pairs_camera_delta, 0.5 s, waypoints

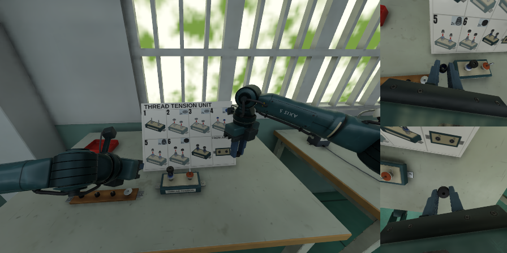R 173 95 489, 0 89 46, 89 -21 40, 24. L -176 129 438, 13 25 96, 98 8 -16, 18. Base. Camera 448, 0 -89 -46

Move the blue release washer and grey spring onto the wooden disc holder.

R: position x=+0 y=+0 z=+0 rotation rx=+0.0 ry=-0.1 rz=+0.0 grip=-9 | L: position x=-79 y=+30 z=-1 rotation rx=+0.0 ry=-1.5 rz=-0.7 grip=-6 | base forward=+0 left=+0 turn_left=+0.0
